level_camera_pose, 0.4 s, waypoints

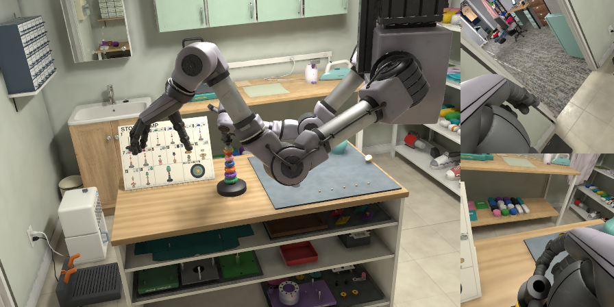R -62 657 1628, -34 93 17, 56 5 83, 11, tips 14 27 108, 22 63 109, 5 44 63, -12 42 56, -28 40 51. L -183 366 893, 0 100 0, 98 0 -18, 96, tips 15 12 123, 26 -105 124, 5 -106 125, -16 -106 122, -40 -102 103. Base. Camera 901, -3 41 91, 100 8 0
R484664657466593517556505583011t500500500i500500500m500500500r500500500l500500500 L454592473500600500598500482096t500500500i500500500m500500500r500500500l500500500 B500500500

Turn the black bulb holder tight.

R485664657481593533592504540012t500499500i500501500r500499500l500499501
